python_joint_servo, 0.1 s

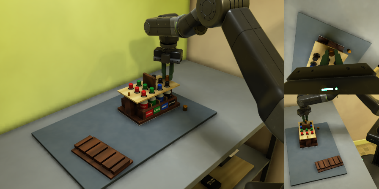R joints 57 62 41 0 77 49, 385 -623 131, 0 0 -100, -96 27 0, 18. Torso joints 506. Base. Camera 396 431 621, 8 -87 -48, -100 -8 -2
arm.servo_j([0.996, 1.077, 0.715, -0.004, 1.343, 0.852])
arm.gripper.move(0.018)
torso.move(0.506)
base.move(0.000, 0.000, 0.000)

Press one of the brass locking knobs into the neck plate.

arm.servo_j([0.995, 1.081, 0.711, -0.004, 1.354, 0.852])
arm.gripper.move(0.033)
